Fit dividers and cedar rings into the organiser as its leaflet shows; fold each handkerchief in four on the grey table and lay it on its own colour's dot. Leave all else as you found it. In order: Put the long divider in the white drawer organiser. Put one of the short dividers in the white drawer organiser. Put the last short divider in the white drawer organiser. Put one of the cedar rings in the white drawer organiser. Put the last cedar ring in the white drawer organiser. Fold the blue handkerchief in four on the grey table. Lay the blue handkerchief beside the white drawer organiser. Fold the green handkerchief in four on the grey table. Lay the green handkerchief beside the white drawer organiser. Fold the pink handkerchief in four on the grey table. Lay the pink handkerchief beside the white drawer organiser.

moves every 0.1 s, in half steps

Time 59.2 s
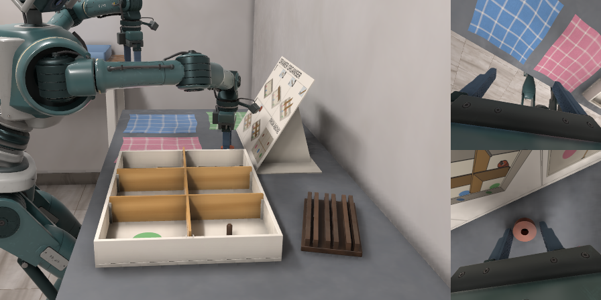C518 R502627632500600500493500400048e481553562 L423574681500600500542500409110e362531723

hold
hold
hold
hold
R500500500500500500494
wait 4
R500478500
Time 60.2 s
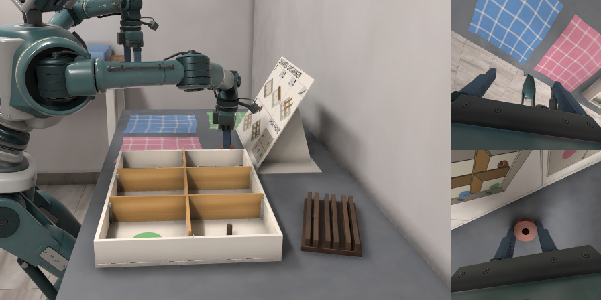C518 R502627632500600500493500400040e481553562 L423574681500600500542500409110e362531723

R499452498
R499424496e499454490
R499410485
R499414456
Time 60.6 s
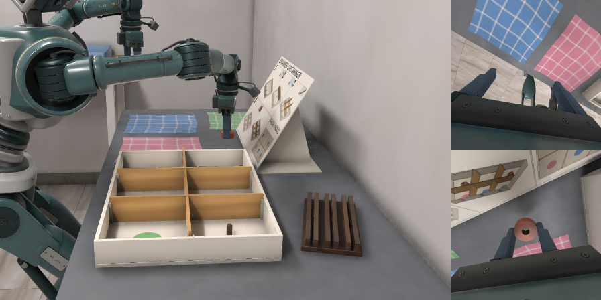C518 R502612631500600500493500400040e481544560 L423574681500600499542499409110e362531723

R498434422
R499462394
R500488379
R500502373
